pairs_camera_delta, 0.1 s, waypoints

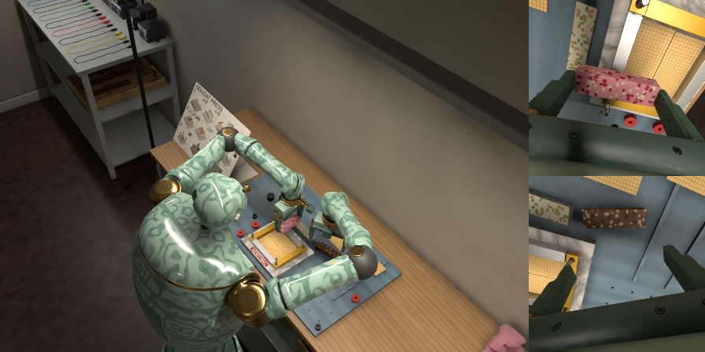R 224 235 1698, -3 70 71, 91 31 -27, 109. L 91 169 1772, -1 70 72, -76 46 -46, 97. Base. Camera 2354, 2 -70 -71

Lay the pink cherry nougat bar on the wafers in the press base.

R: position x=+0 y=+0 z=+0 rotation rx=+0.0 ry=-0.1 rz=-0.3 grip=+1 | L: position x=-49 y=+33 z=-22 rotation rx=-0.6 ry=+2.0 rz=+2.9 grip=-2 | base forward=+0 left=+0 turn_left=+0.0
